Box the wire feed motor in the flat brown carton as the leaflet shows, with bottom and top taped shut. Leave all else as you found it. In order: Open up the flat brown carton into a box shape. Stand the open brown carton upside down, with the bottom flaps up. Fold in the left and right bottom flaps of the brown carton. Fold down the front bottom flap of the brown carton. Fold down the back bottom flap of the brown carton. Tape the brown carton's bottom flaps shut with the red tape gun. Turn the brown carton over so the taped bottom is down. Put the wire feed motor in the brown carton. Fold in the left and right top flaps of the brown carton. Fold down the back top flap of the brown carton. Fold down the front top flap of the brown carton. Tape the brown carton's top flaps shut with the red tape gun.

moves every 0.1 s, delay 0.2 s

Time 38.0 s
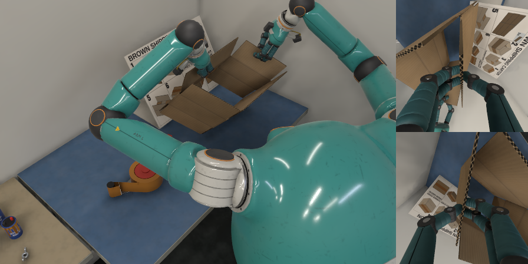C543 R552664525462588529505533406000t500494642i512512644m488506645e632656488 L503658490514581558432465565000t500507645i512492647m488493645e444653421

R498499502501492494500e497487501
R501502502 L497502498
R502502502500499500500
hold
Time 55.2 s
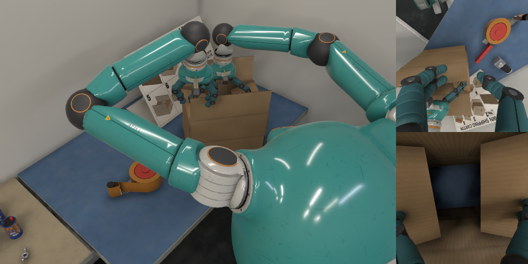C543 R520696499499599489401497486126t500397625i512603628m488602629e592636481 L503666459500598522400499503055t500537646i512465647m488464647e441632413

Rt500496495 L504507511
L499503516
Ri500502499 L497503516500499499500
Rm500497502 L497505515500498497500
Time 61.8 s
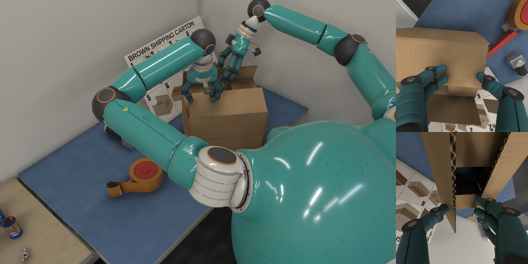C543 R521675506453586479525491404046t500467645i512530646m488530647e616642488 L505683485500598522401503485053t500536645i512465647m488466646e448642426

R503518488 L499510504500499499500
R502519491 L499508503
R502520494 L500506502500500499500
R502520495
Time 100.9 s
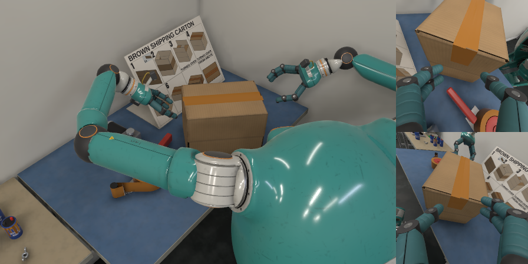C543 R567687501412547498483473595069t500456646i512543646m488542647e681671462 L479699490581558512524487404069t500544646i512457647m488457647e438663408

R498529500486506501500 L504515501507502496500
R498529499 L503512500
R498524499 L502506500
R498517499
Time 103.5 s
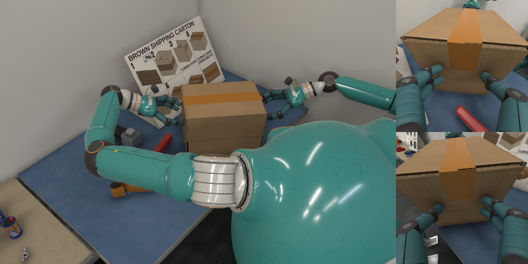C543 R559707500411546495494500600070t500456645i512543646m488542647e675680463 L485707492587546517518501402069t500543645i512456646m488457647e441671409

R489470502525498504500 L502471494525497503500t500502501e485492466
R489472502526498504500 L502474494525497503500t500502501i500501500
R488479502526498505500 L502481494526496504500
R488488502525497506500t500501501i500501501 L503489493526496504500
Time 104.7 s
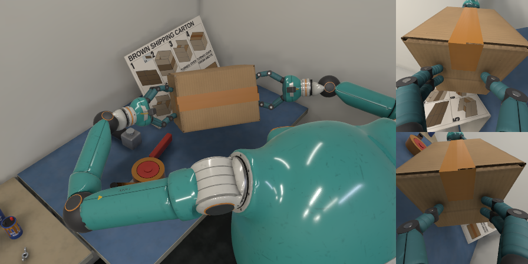C543 R551690505402515516494411546070t500456646i512543646m488542647e672692458 L478690485575515564518589458070t500544646i512457646m488457647e436683374

R488502498524489509500 L505504495524505506500i500500502e517531501
R488503498523489508500 L505505495524505506500
R488502499523489507500 L506504497523506508500
R489504499524488506500 L506505498522508510500
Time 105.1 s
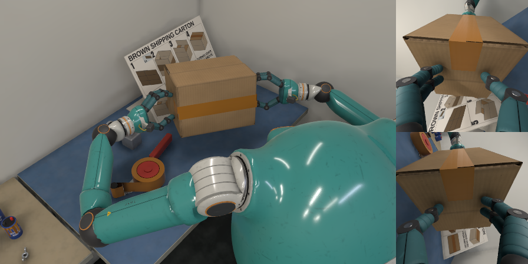C543 R549691506400499504501401512070t500456646i512543646m488542647e660708452 L477691483578499562509599491070t500544646i512457647m488457647e443696373

R490506498524487505500i500501502 L507507498521509511500
R491506498524487504500 L507508499520509513500
R491506498524487503500 L507508500519510514500e503500520
R491506498524488502500 L507508500519510514500i500500501e501497520
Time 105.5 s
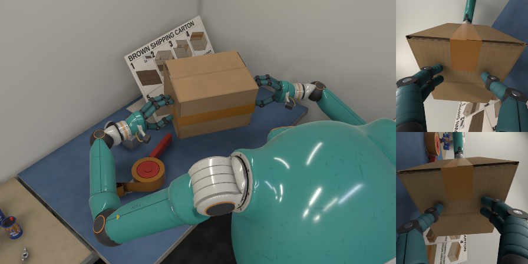C543 R548693506401493485510403479070t500455646i512543646m488542647e648711455 L477693481586492551495597523070t500545646i512457647m488457647e448702380

R491506498524488501500t500501499i500502502 L506508500519509514500t500499500
R492507498524488501500 L506508500519509515500
R496507498524489500500t500501499i500502501 L508508502518510516500
R500508498523491498500i500502501 L510508505517511517500i500501501
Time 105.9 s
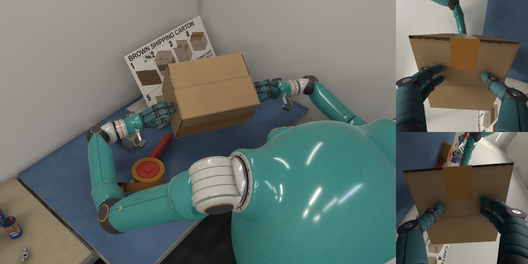C543 R547696506406498465521416450069t500456645i512543647m488543647e640707463 L478696479593497537483584551071t500545646i512456647m488457647e449701388

R502509497524492497500i500502500 L510509507517511518500
R503510497524491496500i500500499e502485512 L511509506516511518500
R503509497524491495500t500500501i500499499m500501502 L511509506516512518500
R503509497524492495500 L511510506516512519500i500500499
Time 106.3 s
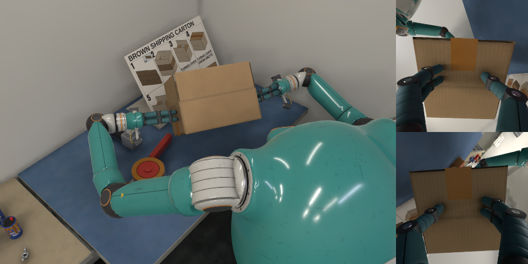C543 R549701506412513455528437428069t500457645i512544648m488542645e638701468 L480700481597512522475563574070t500544646i512457647m488457645e449697398

R502509497524492496500t500499500m500502502 L511510506516511519500
R502509497524492496500t500499500m500502502 L512510506516511518500m500500502
R503512495525494495500 L513514506517510519500e499493506
R505518493525497494500 L515519506517508520500
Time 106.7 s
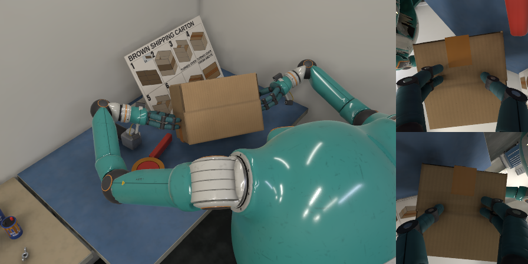C543 R553705506419534453534463414068t500457645i512543647m488542646e641697471 L482705482594533511476537590069t500544646i512457647m488457646e449692405

R505520492525498493500t500498501m500503502 L515520506517507520500t500501500
R504520493523498493500m500503502 L515521506515506518500
R503519494517499495500m500503501 L513520506512505514500
R502523495510500497500 L512521506507503509500t500503500m500504501
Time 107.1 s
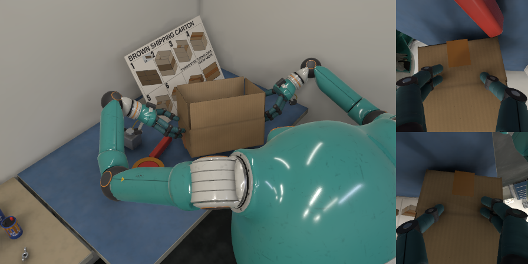C543 R557713505424557468534492406069t500458645i512543647m488544648e649697468 L485714484582556512481507598069t500542645i512457647m488454647e448691404

R500522496505500499500m500500499 L511520506503502504500t500504500m500505501
R499519497t500502500i500498500m500501499 L510519505t500505500m500507500
R497512497t500506500i500495500m500497499 L508512504500501499500m500509500
R496506497t500510499i500492499m500494499 Lt500502501i500501500m500501500
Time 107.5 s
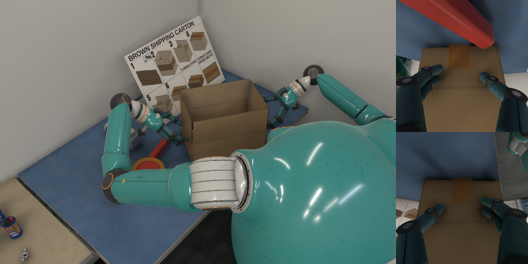C543 R559721504425562475532501405071t500456645i512543647m488546647e652700464 L487722485577562513484499599071t500543645i512457647m488452647e450694404

Rt500508499i500494499 Lt500496501i500503500m500501500
Rt500505500i500499500m500496500 Lt500494500i500505500m500502500
R498500498t500501500i500502500m500497500 L506501501500501501500t500491500i500507500m500504500
R505495500501498497500t500495502i500507501m500501501 L499497498499502503500t500484498i500511499m500511500
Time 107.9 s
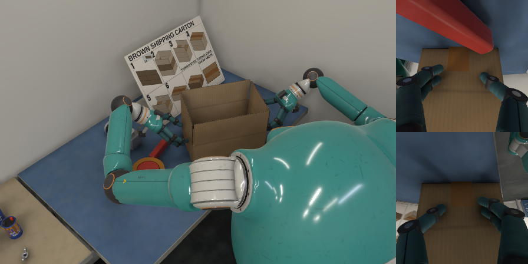C543 R559723504426562475533501405061t500461645i512537646m488543646e652701464 L487722486578561514484499599069t500542645i512459647m488452647e450694404

R512489502501498495500t500486502i500514501m500509501 L491490496499502505500t500481497i500514498m500515499
R514483503501499496500t500481500i500519500m500515500 L485481497t500506501i500496500m500504500
R510481502t500484499 L485476499499499501500
R508479502 L487474500494494501500
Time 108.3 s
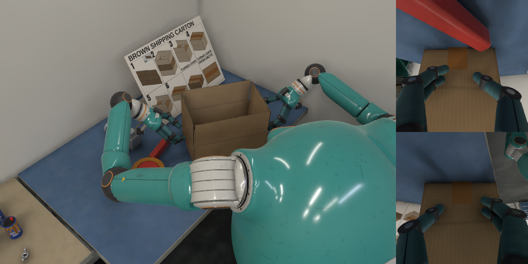C543 R563719505429566475534500406082t500450646i512549648m488550647e654697466 L484718485575565512485499599042t500527643i512470645m488463646e448691405

R507478502499501500500 L487474500489487502500
R507478502495505497500i500502500m500502500 L485476500485481503500
R506479501489510493500 L481479500482477503500
R505478502484516490500 L477484500481475502500e488480495
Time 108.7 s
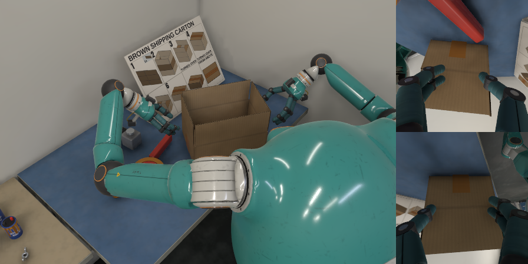C543 R567710505430566475531497405099t500441645i512557647m488557647e656693468 L477707485570569515468512594063t500541646i512460646m488460647e444684404

R503478502481520488500 L474489500481474501500
R500478503480522487500 L472493499482473501500
R498478503480522487500e497477513 L472496499483472501500
R496478503481523487500e495477514 L472498499484472501500
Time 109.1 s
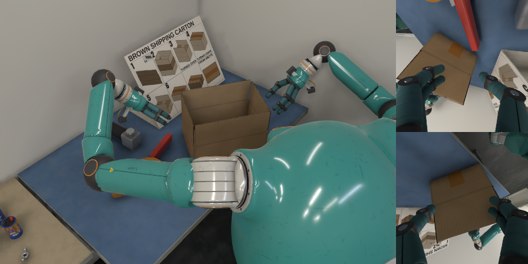C543 R568700506434571475501469405100t500441645i512558647m488558647e657686472 L466702485562576520435534568063t500541646i512460646m488460647e439676402

R494478504481523487500 L472498500485472501500
R491481503481524487500 L472499500485471500500
R489480504482524487500 L471497500486471499500
R488481504483524487500 L471498499487471499500
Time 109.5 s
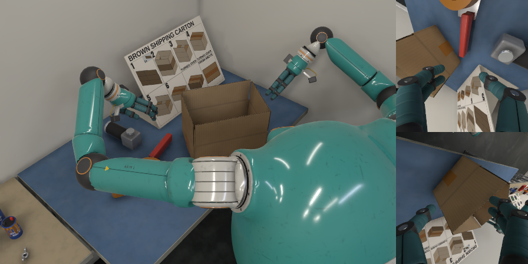C543 R566691508440577476463447424100t500441645i512558647m488558647e653677478 L454701485551582525415545526063t500541646i512460646m488460647e437672399

R488482504483525487500 L472498499488470499500
R488491503484526487500 L472498499489470499500
R489501502485525488500 L472498499490470499500
R493508501488521490500 L472498499491469498500
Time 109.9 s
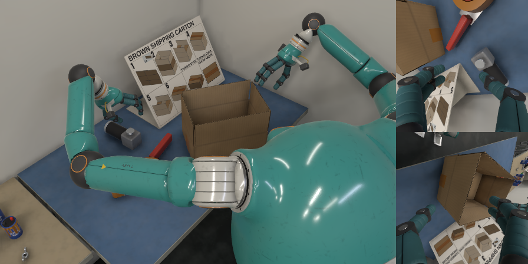C543 R560684509447582477429443459100t500441645i512558647m488558647e646669483 L441701485540586530415547478063t500541646i512460646m488460647e435668397

R496509500491516493500 L473499500491469497500
R499507499495509496500 L479508502492469497500
R500503500 L487516504494471498500
L495519504497482499500
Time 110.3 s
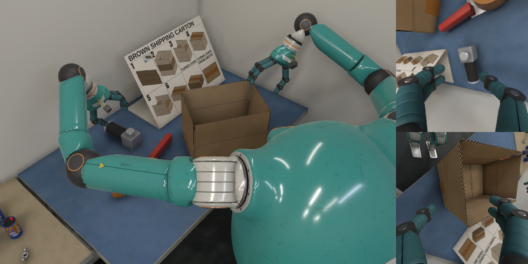C543 R558687509451584477416448485100t500441645i512558647m488558647e644668484 L430701485529590534437544437064t500541646i512460646m488460647e434665396

L500516503
L501510502
L500503501500500500500
hold
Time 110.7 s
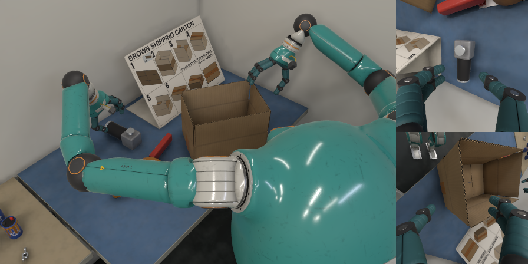C543 R558688509451584477416448486100t500441645i512558647m488558647e644668484 L428708486524590535448543426064t500541646i512460646m488460647e434668395

hold
hold
hold
L501500500
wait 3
L503515507496500502500
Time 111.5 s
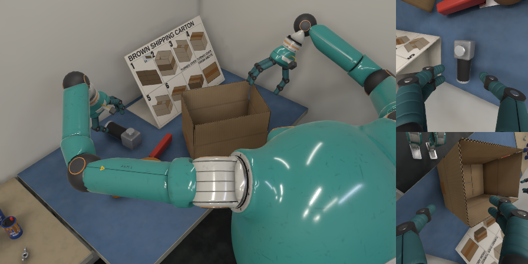C543 R558688509451584477416448485100t500441645i512558647m488558647e644668484 L429708486524590535448543426064t500541646i512460646m488460647e435668395

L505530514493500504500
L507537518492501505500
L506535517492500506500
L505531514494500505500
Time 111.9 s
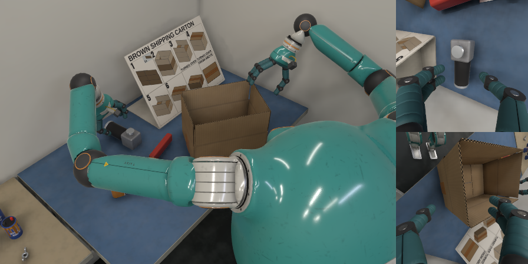C543 R558688509451584477416448485100t500441645i512558647m488558647e644668484 L430719491520594528446534423064t500541646i512460646m488460647e438671403

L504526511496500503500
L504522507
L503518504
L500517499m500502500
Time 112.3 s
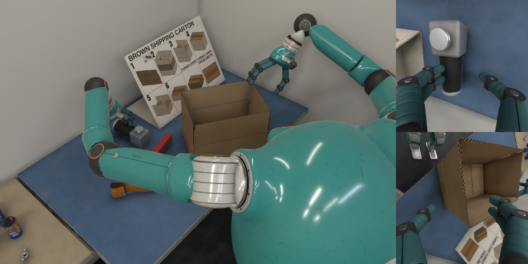C543 R559687509451584477416448485100t500441645i512558647m488558647e644668484 L433729496516596522444527422066t500541646i512457646m488458647e443674412

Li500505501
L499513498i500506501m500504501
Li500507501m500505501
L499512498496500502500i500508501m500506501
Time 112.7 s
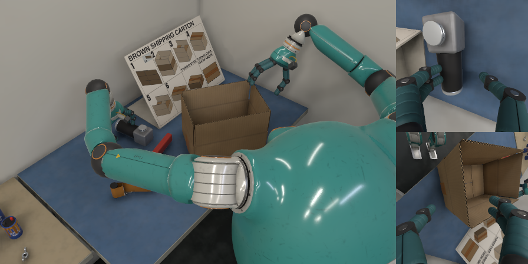C543 R559688509451584477416448485100t500441645i512558647m488558647e644669484 L433730497517596524445529422068t500541646i512455646m488457646e444675411

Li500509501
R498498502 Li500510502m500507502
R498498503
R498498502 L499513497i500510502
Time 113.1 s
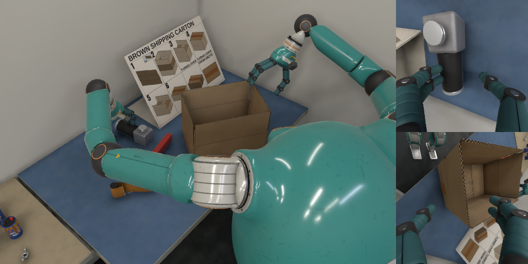C543 R559688509451584477416448485100t500441645i512558647m488558647e644668484 L433730497517596524444529422066t500541646i512457646m488458646e444675411

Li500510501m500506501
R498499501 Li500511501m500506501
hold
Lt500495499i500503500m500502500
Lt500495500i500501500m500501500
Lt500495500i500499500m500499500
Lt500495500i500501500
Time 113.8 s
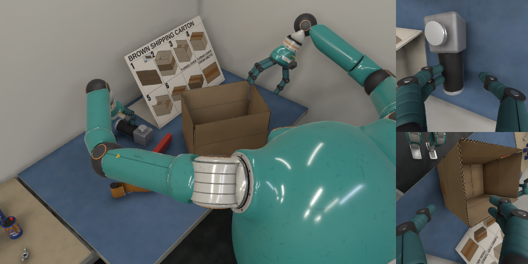C543 R558687509451584477416448485100t500441645i512558647m488558647e643668484 L433730497517595524444530422063t500538645i512457646m488458646e443675411

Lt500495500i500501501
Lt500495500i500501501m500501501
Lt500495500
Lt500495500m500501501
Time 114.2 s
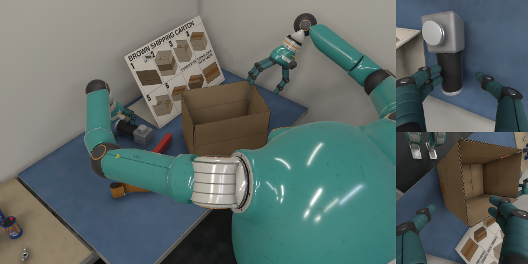C543 R558687509451584477416448485100t500441645i512558647m488558647e643668484 L433730497517596524444529422060t500533646i512455645m488456646e443675411

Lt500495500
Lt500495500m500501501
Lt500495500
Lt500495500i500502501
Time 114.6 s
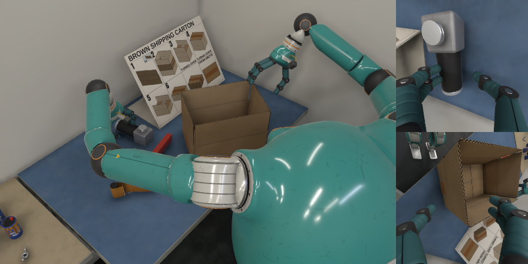C543 R558687509451584477416448485100t500441645i512558647m488558647e643668484 L433730497516596524444529422055t500527646i512454645m488455646e443675411

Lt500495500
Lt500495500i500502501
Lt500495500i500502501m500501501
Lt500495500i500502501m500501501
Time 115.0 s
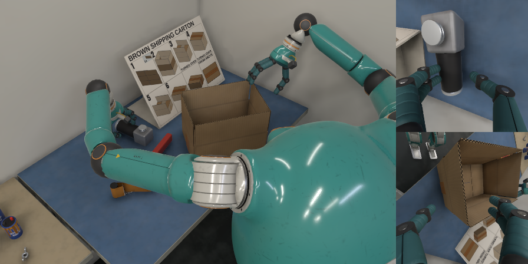C543 R558687510451584477416448485100t500441645i512558647m488558647e643668484 L433731497516596523444529422053t500521645i512450646m488451646e444675412

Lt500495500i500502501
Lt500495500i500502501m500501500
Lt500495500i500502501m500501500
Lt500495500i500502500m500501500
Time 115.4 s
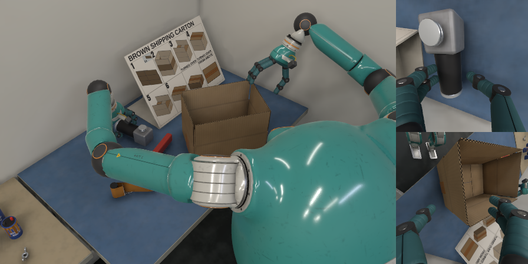C543 R558687510451584477416448485100t500441645i512558647m488558647e643668484 L433732497516596523444528422050t500515645i512447646m488448646e444675412

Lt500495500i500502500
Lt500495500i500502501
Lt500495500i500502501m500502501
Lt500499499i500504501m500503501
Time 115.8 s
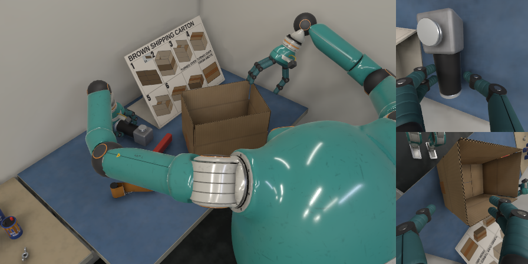C543 R558687510451584477416448485100t500441645i512558647m488558647e643668484 L433732497516596522444527422046t500510646i512445646m488447646e444675412

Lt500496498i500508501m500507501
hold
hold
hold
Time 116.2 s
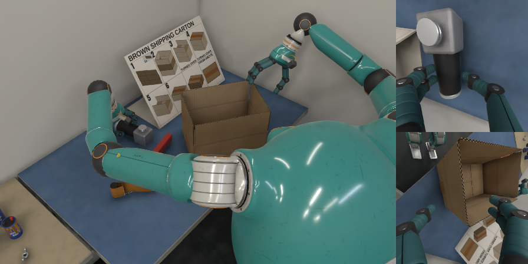C543 R558687510451584477416448485100t500441645i512558647m488558647e643668484 L433732497515596522444527422042t500506644i512445646m488447646e444675412

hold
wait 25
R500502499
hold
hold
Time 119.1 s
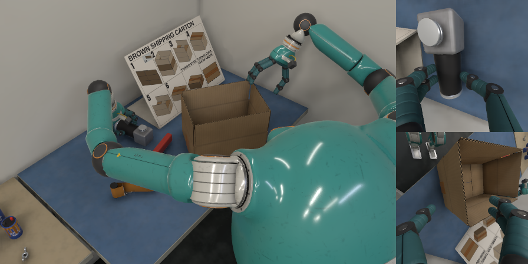C543 R558687510451584477416448485100t500441645i512558647m488558647e643668484 L433732497516596522444527422040t500504644i512446646m488448646e444675412

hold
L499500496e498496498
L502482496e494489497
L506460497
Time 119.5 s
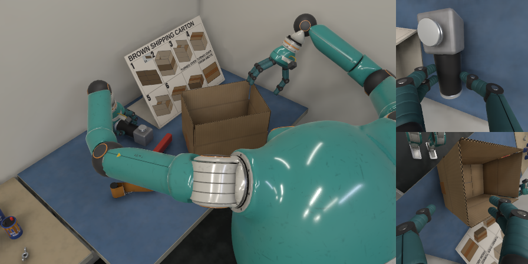C543 R558688509451584477416448485100t500441645i512558647m488558647e644668484 L433732497516596522444527422040t500504644i512446646m488448646e444675412

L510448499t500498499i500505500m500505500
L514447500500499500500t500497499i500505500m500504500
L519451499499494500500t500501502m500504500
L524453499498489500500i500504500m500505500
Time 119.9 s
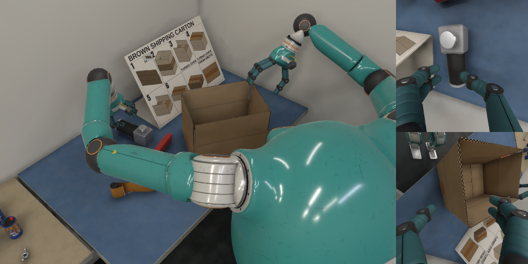C543 R558687509451584477416448485100t500441645i512558647m488558647e644668484 L436715496515597521444526421033t500504643i512453647m488454647e441667411

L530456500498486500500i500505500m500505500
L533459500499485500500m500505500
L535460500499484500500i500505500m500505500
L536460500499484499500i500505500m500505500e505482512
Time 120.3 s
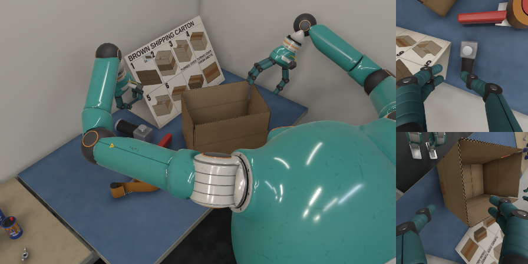C543 R558688509451584477416448485100t500441645i512558647m488558647e644668484 L447695496510597522458524413030t500505645i512458647m488459647e440661413

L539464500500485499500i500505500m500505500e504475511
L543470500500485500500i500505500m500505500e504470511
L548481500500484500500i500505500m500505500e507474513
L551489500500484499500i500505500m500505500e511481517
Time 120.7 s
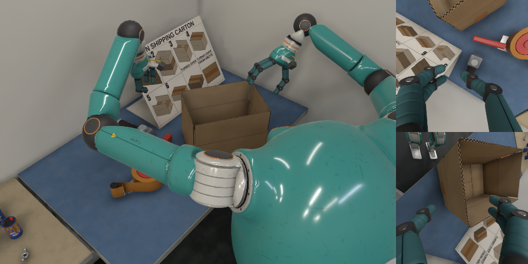C543 R558687510451584477416448485100t500441645i512558647m488558647e644668484 L463678496505597524479524405024t500505646i512463647m488464647e442650418

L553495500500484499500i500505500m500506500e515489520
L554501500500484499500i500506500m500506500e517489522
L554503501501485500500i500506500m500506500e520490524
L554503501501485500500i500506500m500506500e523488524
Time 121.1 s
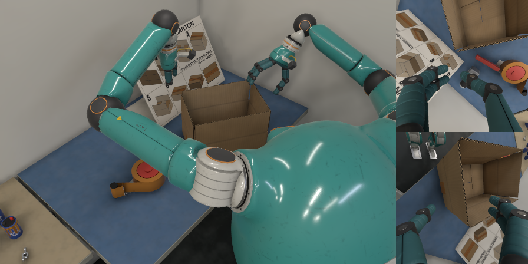C543 R558688509451584477416448485100t500441645i512558647m488558647e644668484 L486674496499597524502524403019t500505646i512468647m488470647e448644426

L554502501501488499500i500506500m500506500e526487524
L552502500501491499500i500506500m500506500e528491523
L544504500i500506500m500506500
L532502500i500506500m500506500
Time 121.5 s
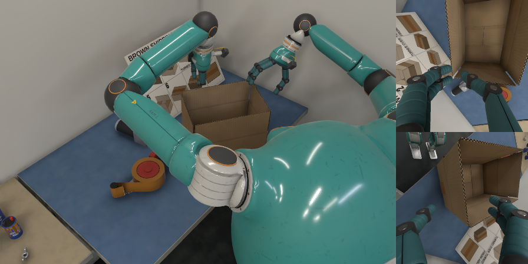C543 R558687510451584477416448485100t500441645i512558647m488558647e644668484 L509675497494597525521525406012t500505646i512475647m488477647e459639437

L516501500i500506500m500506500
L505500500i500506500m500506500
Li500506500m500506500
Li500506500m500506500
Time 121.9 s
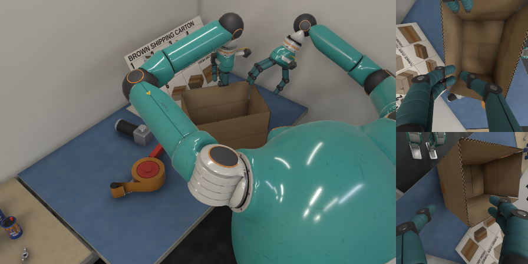C543 R558688510451584477416448485100t500441645i512558647m488558647e644668484 L521676497493597525524525406005t500505646i512482647m488483647e465639441

L495500500500501500500t500509500i500502500m500501500
L474500500500507500500t500518500i500492500m500491500
L450501500499514500500t500523500i500483500m500481500
L437501499498517500500t500527500i500476500m500476500
